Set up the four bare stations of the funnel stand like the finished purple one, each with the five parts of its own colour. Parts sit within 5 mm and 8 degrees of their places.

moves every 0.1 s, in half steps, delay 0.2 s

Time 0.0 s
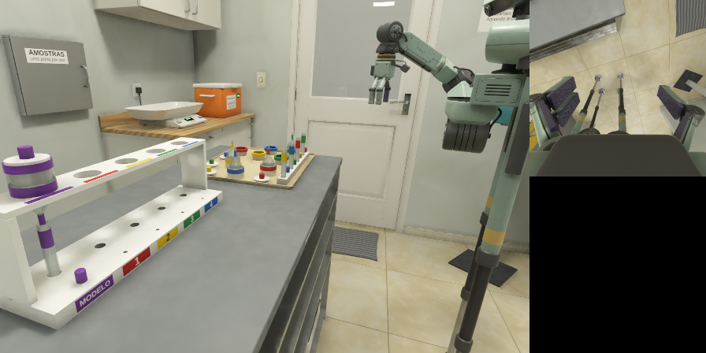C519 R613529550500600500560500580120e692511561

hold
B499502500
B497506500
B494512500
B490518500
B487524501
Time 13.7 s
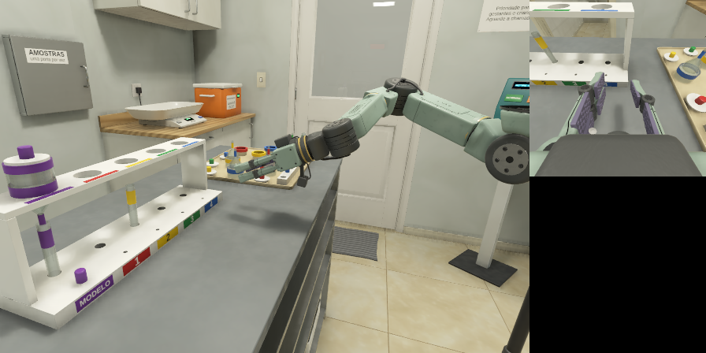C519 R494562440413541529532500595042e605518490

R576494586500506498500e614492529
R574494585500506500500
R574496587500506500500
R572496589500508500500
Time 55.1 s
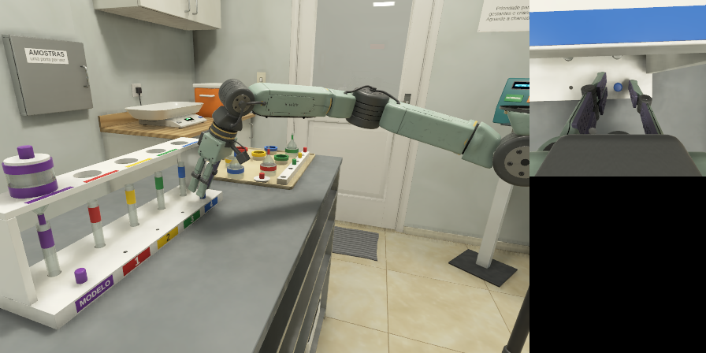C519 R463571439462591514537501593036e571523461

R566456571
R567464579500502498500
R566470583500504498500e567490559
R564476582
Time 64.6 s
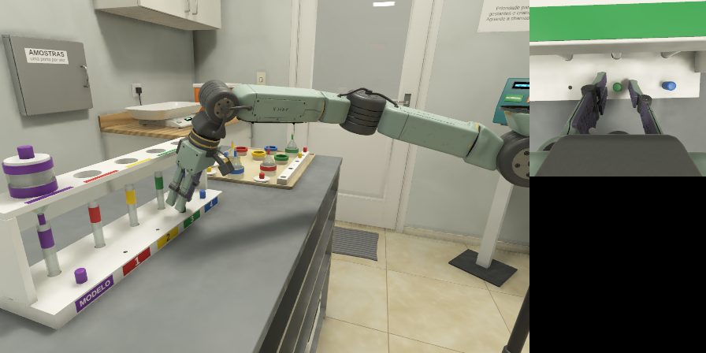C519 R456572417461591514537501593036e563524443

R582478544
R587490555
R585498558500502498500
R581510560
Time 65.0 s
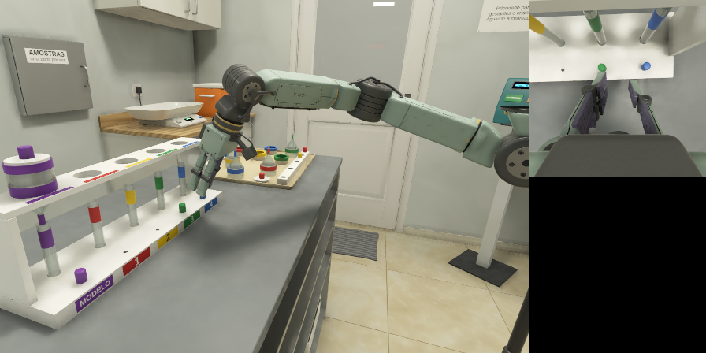C519 R469565423460591515538501593036e572518458

R580516564500502498500
R578520566500502498500
R576522568
R576524568500502498500
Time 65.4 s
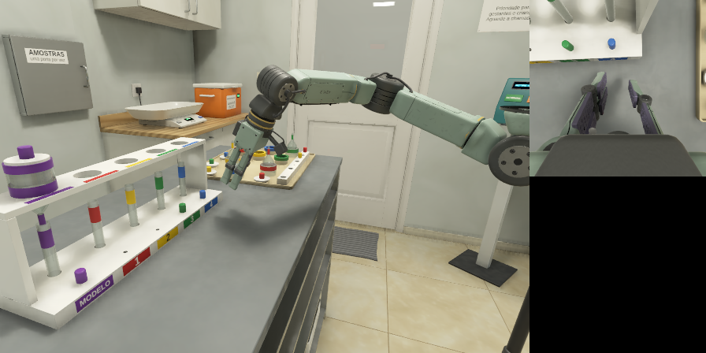C519 R486566435461591516538501592036e586516475

R570524563
R557520552
R541512534
R523506516
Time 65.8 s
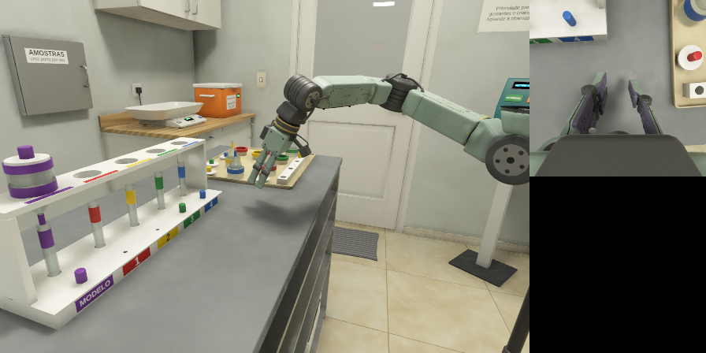C519 R502570449461591517539500592036e602516488

hold
hold
hold
B503500500
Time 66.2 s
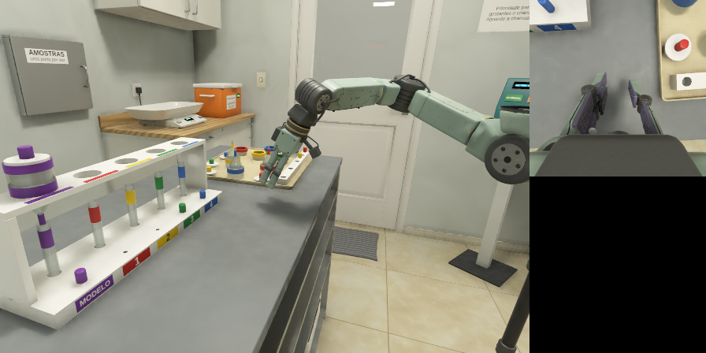C519 R508572453461591516539500592036e608516491

B511501500
B524503500
B537505499
B547506499
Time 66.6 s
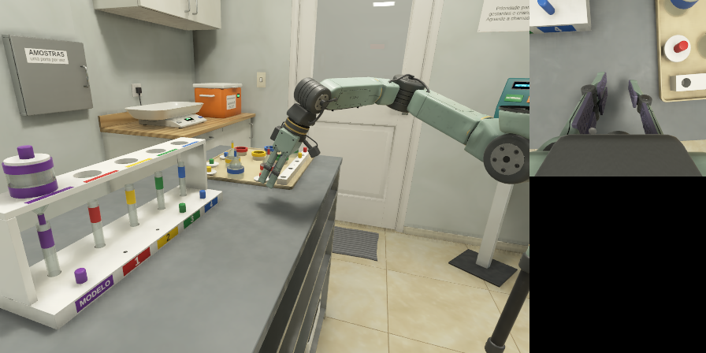C519 R507571454461591517540500592036e607516492

B555507499
B561507500
B566508500
B566508500
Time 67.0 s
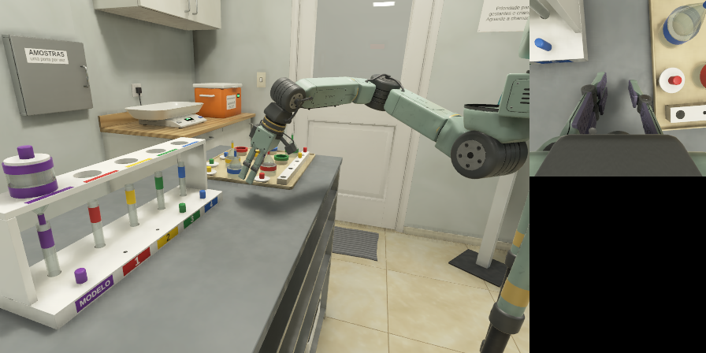C519 R491572463462591517540500592036e591516501

B564508499
B559507499
B553507499
B544506500
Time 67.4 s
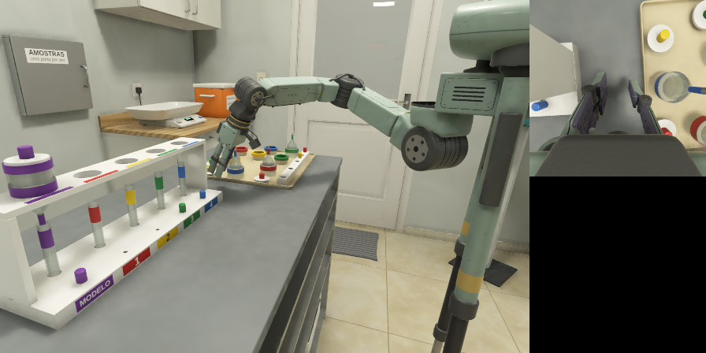C519 R466572477462591517540500592036e567516515

B533504500
B520502500
hold
hold
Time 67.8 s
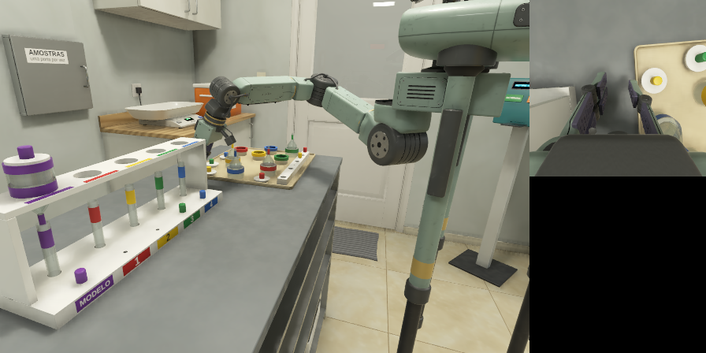C519 R449572487462591517540500592036e550516524

R504494500 B500500500
R509474509
R520454518500502500500
R545438532e544504520
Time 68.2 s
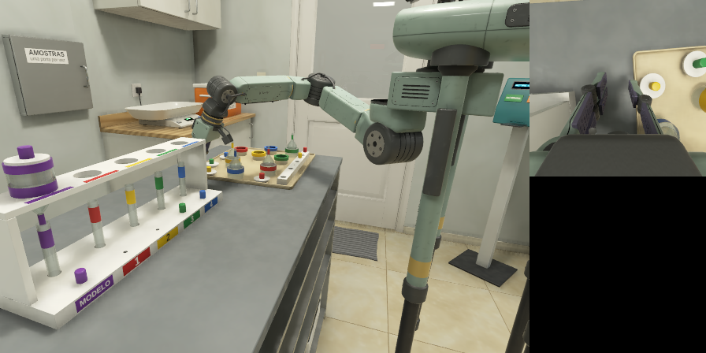C519 R448571488462591517540500592036e549516525

R568434547500504500500e565512530
R580444562
R586452562500504500500
R591462559500504500500
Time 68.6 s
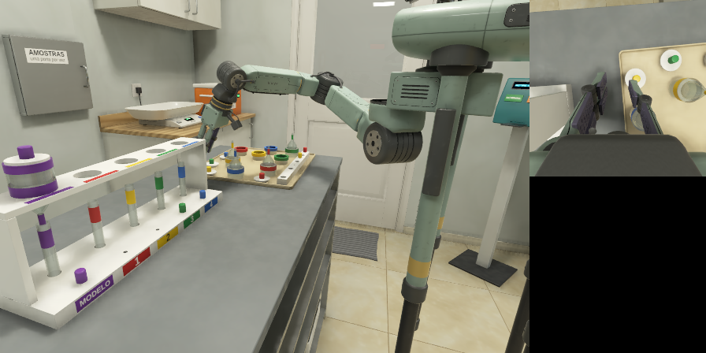C519 R457560494462591517541500591036e558516529

R593468561500506498500
R594476563
R597482561500504498500
R601488562500504498500
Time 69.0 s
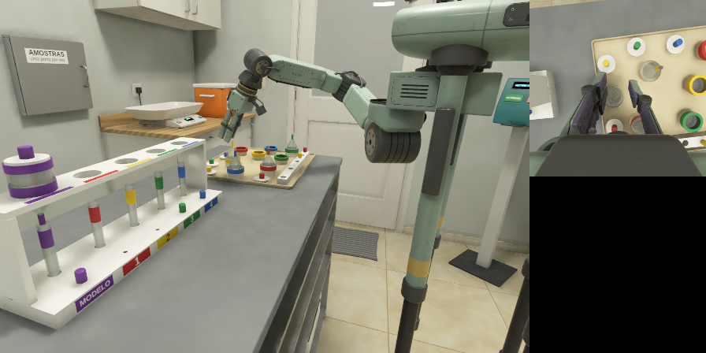C519 R476551507462591519544500590036e579515533

R601492562500506500500
R601498560
R601504560500504498500e609526478
R603512562500506498500e607528470
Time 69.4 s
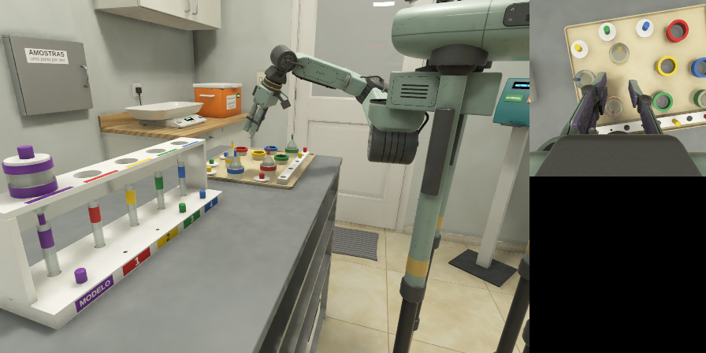C519 R496548520462590520547500588036e602519533

R599516560
R597526557500504500500
R595536555500504498500
R587550553500504498500
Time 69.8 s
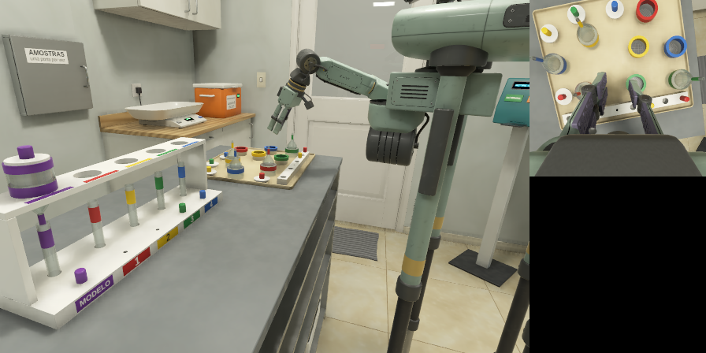C519 R517550532463590521549500587036e624527528

R572558543500504498500
R547558529
R525548514500502500500
R508528505
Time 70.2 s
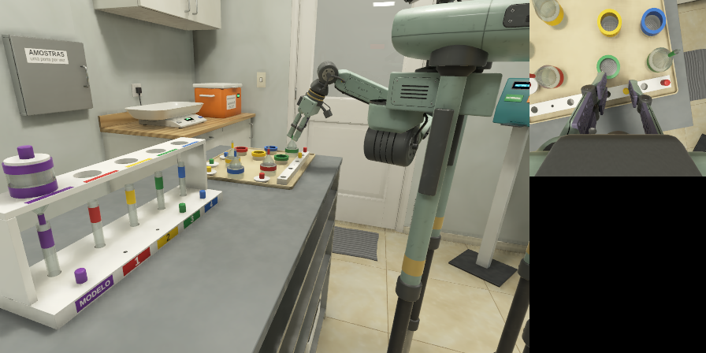C519 R537561544464591522552500585036e642542519

hold
hold
hold
hold
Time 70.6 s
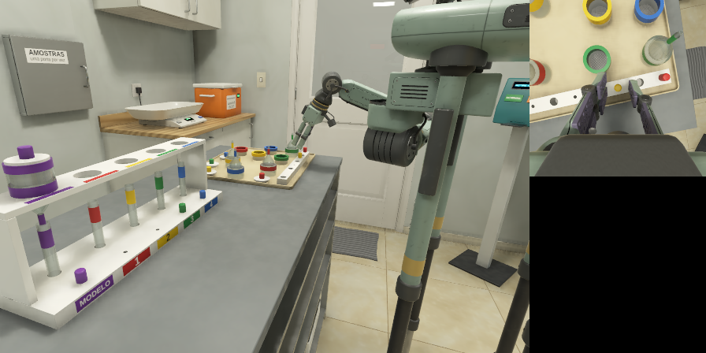C519 R538566545463590522552500585036e644544518

R500520502
R500542502500502498500
R500548502
R498540500
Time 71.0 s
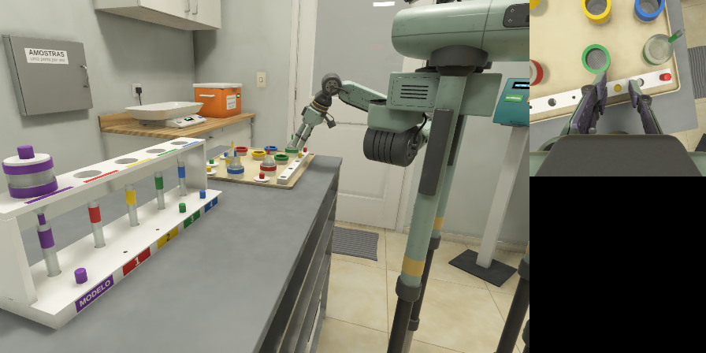C519 R538569545464591522553500585036e644545518

R500524500
R500510500
hold
hold
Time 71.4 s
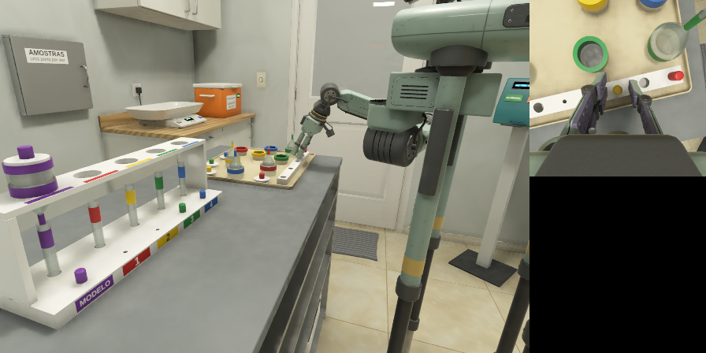C519 R538576545465591523553500585036e644549517

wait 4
R500500498498500500472
hold
R500500500500500500500
hold
hold
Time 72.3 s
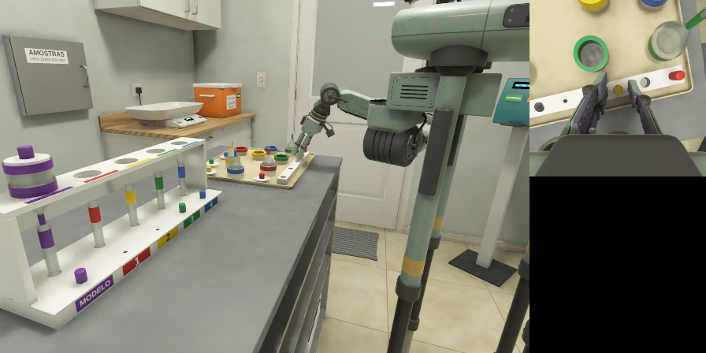C519 R538576545465591522553500585031e644549517

hold
hold
hold
R500488500
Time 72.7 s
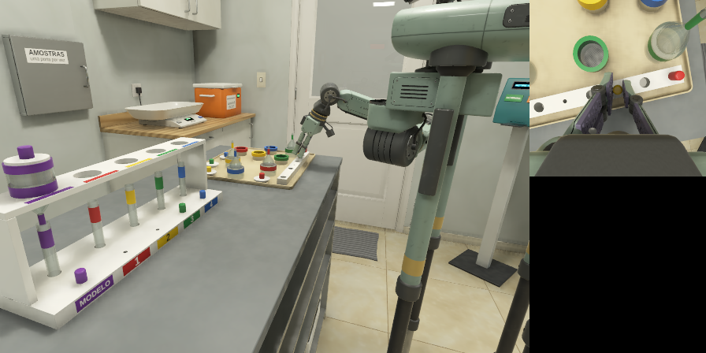C519 R538576545465591522553500585015e644549517

R500470500
R496454496
R491446485
R479448466
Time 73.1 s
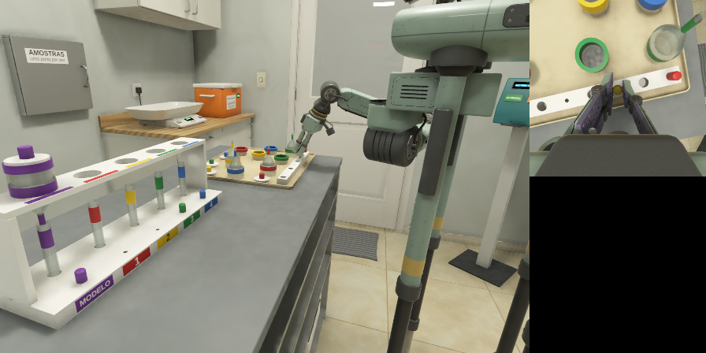C519 R538572545465591522553500585014e643546518

R465452442
R453464423
R446472412
R445478406
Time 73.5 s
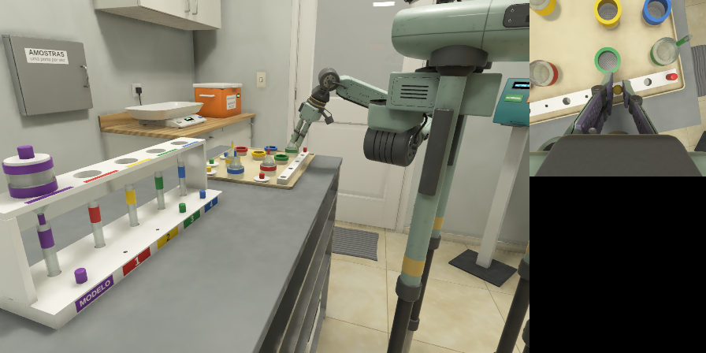C519 R534562538465591522553500585014e640539520

R443484404
R443490404
R443492406
R443494404
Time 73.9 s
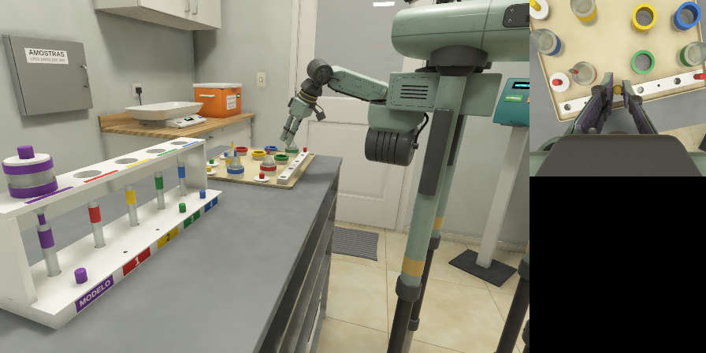C519 R523557519465591523553499585014e628528526

R445498406
R443500404
R441502402e374466512
R445502406e360496513
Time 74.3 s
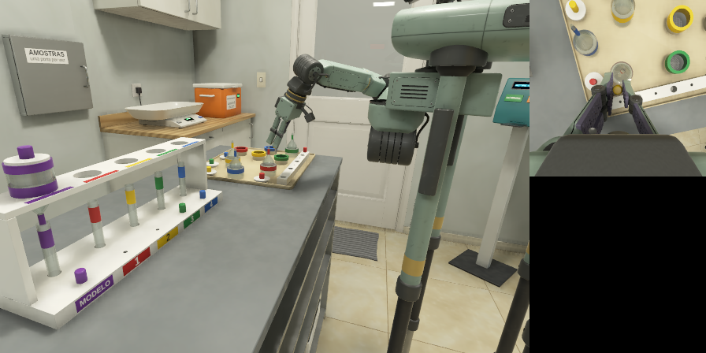C519 R511556499465591523553499585014e609515530

R443502406500496500500e357502504
R443504404500490500500e360506493
R443504404500484500500e365510483
R443506406502480500500e380498470
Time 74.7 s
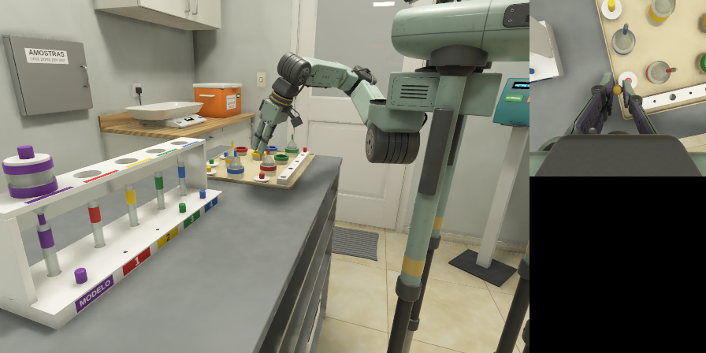C519 R498556479465591522552499585014e581510532

R443504406502478500500e391488459
R443504404502484502500e386508455
R443506404500490502500e385512445
R443508406
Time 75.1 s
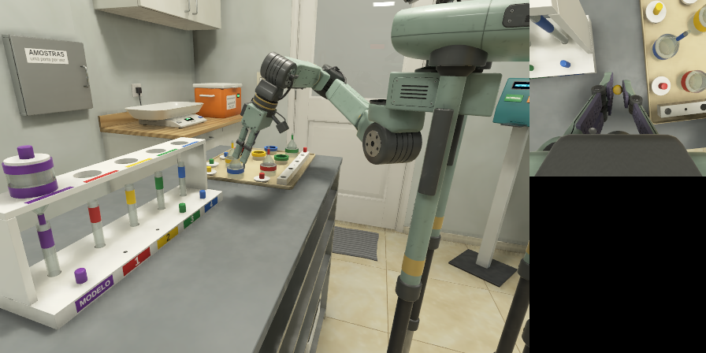C519 R485557457463591519540498592014e548510523

R441506404
R443506404
R443506406
R441506406e420518416
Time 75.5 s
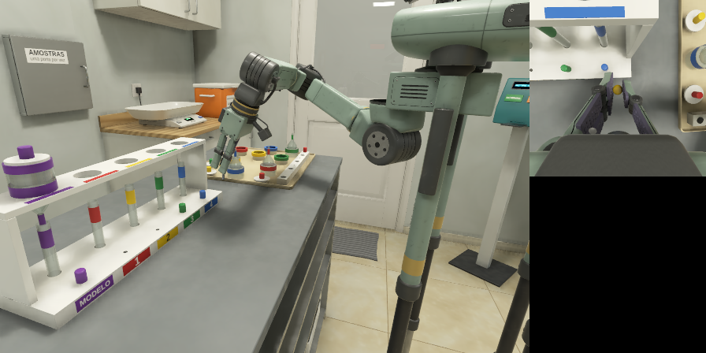C519 R474559439462591518537497593014e531509511

R440508408e420538416
R439512406e430532413
R440512408e446514408
R444516412
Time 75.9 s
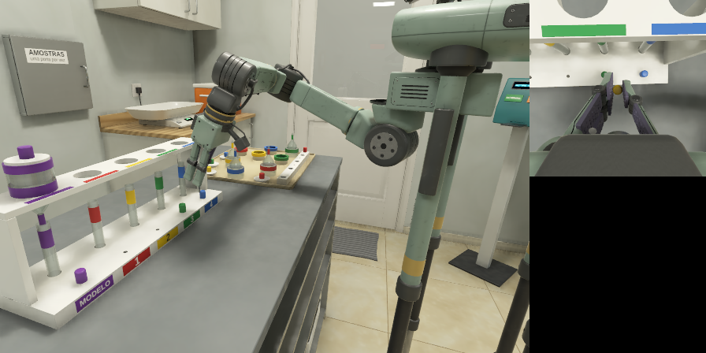C519 R462560419462591518537498593014e514512493

R447520421
R458528440
R475534465
R487530485
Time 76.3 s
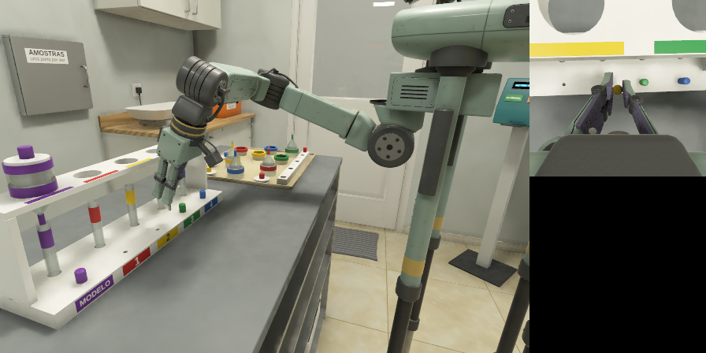C519 R450564400462591518537497593014e504515474

R494516497
hold
hold
hold
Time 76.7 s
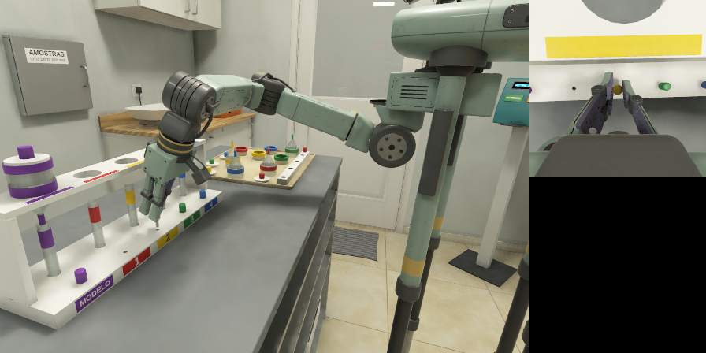C519 R446569395461591517537498593014e502517469

R500504502498500500500
R500508504
R500516504498500500500
R500522502
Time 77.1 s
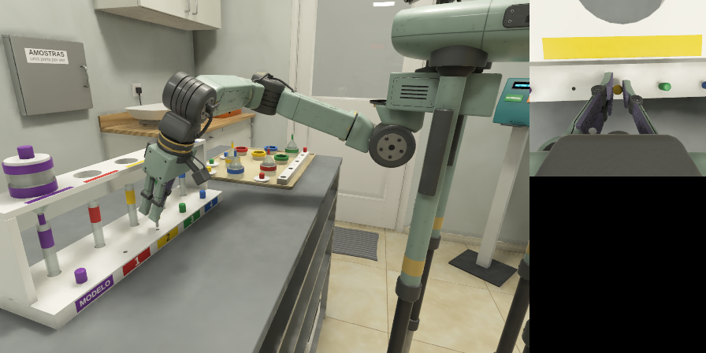C519 R446570395461591517537499593014e502518470

R500524500
R500522500
R500514500
hold
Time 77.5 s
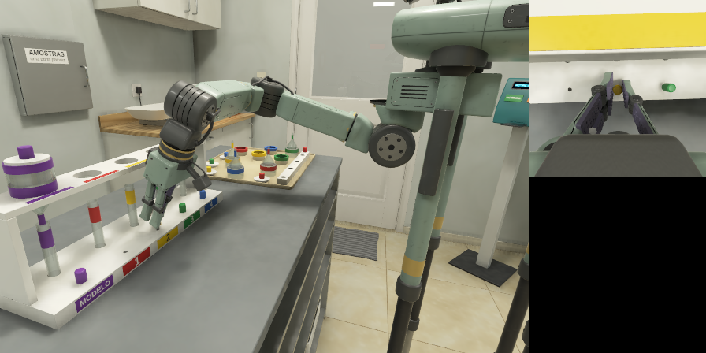C519 R446574396461591516537499593014e502520471

hold
hold
R500500500500500498521
hold
R500498500500500500500
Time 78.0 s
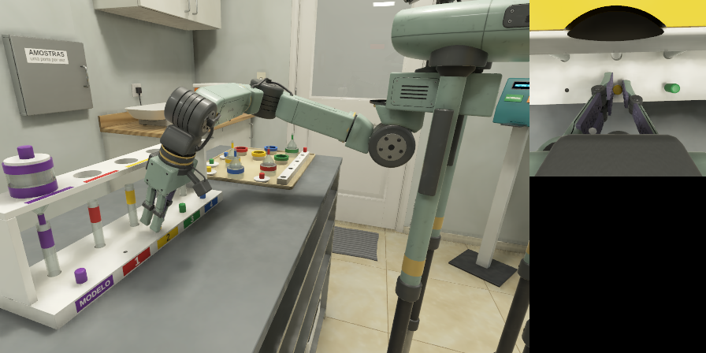C519 R446576396461591516537499593014e501520471

hold
hold
hold
R506490499
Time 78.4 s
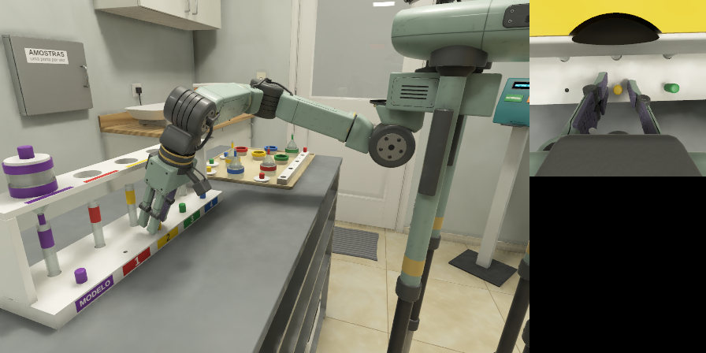C519 R446575396462591516537499593036e501520471

R514468497
R527448511500502500500
R543444538
R552450565500504502500e532474567
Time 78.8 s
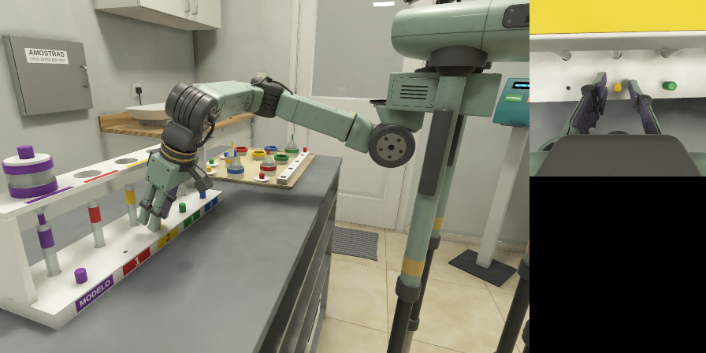C519 R448573395462591516537499593036e502519471

R556460582e539480580
R560468592502504500500e548484589
R559476596502504500500
R557480598502506500500
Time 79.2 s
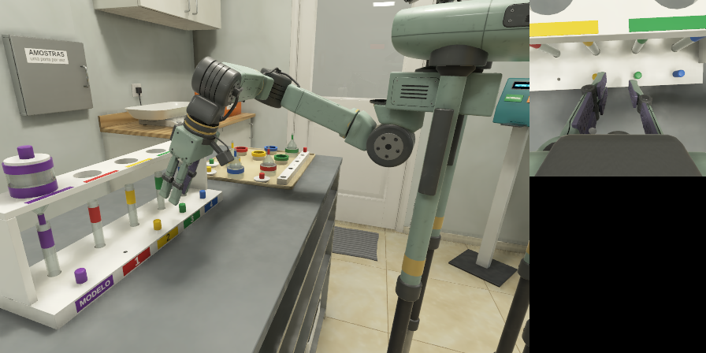C519 R458562407461590517539500592036e508513483

R557480600
R557482602502504500500
R555486600502506500500e574510583
R555488600
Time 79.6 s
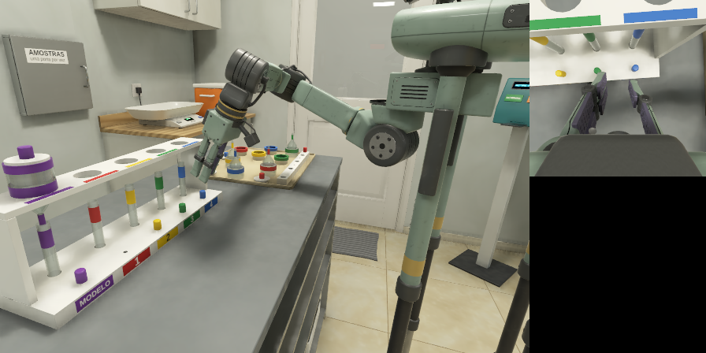C519 R470557427460590518541500591036e521511502

R557488602502506500500
R555488602
R554490604502506500500e612512567
R555492602500506500500e627506558
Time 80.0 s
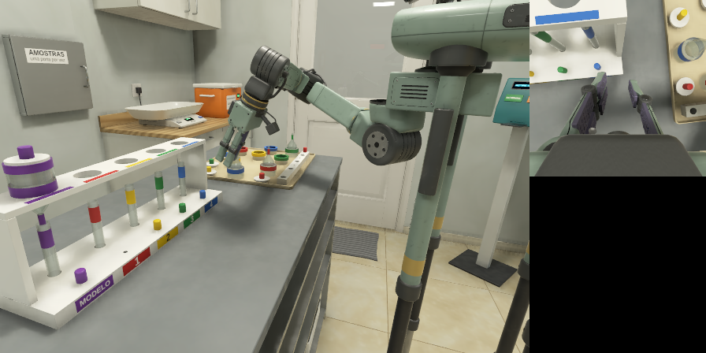C519 R483554450459589520545500590036e544515523

R555492602502506500500
R557492602502506500500e633516539
R554494604e640518527
R555496602502504500500e633532521
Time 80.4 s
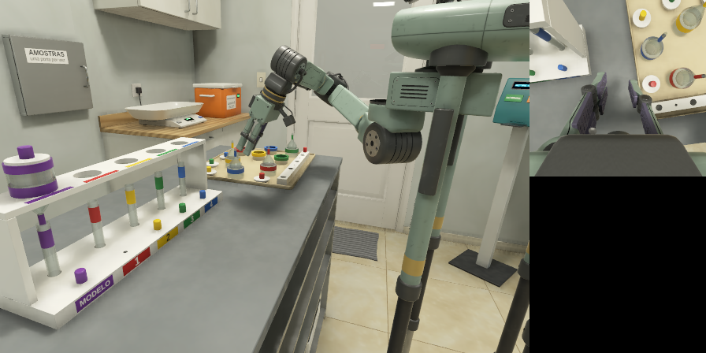C519 R493552469459589522547500588036e563517531

R555496602502506502500e625548514
R553498601502506502500e633530497
R553498601e630530486
R553500599502504500500
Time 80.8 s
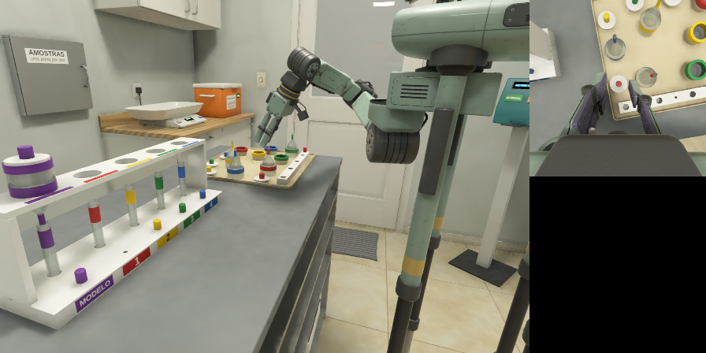C519 R506551493459588524550500586036e599525535

R553502599502506502500
R553504601502506500500
R555504602502506500500
R555506602502506500500
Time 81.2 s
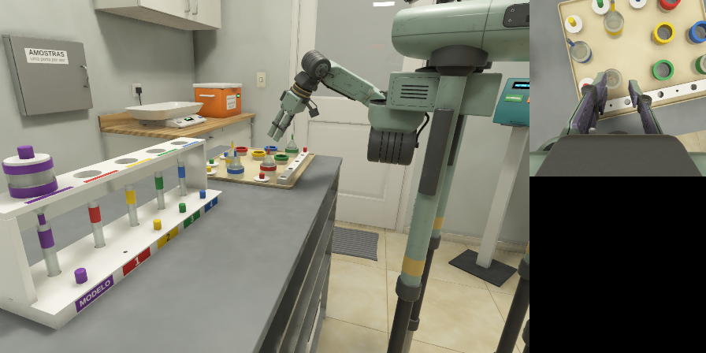C519 R516551511458587525553500585036e616533533

R555510602502506502500
R553512599
R551514597502504500500
R551518599502506500500
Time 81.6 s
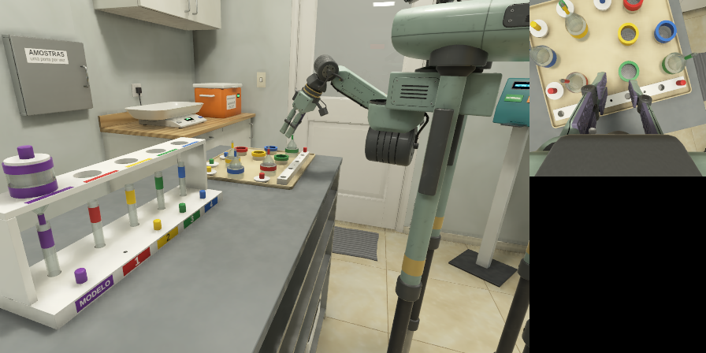C519 R528552532459587528556500583036e630544527

R551522597
R549530593502504502500
R548540589502504502500
R536540570502504500500
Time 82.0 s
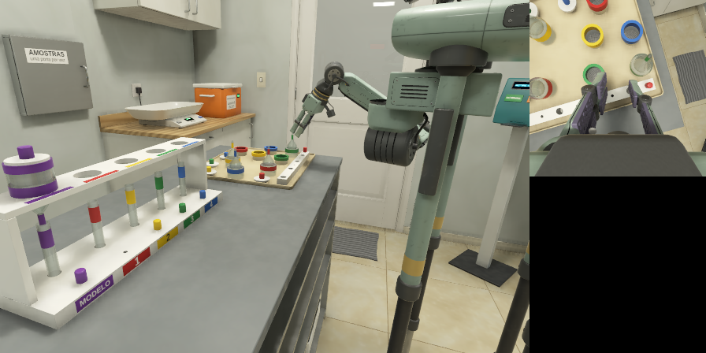C519 R538556553459586529558500582036e638552521

R520536542
R508526519502502500500
hold
R500502500
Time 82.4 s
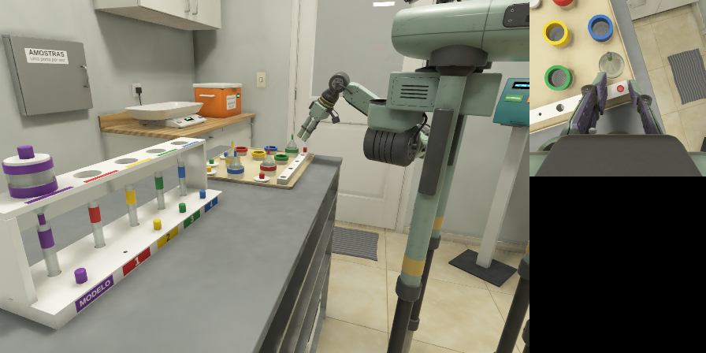C519 R546564568459586530559500580036e642559518

hold
hold
R498520500
R498542502e497532494
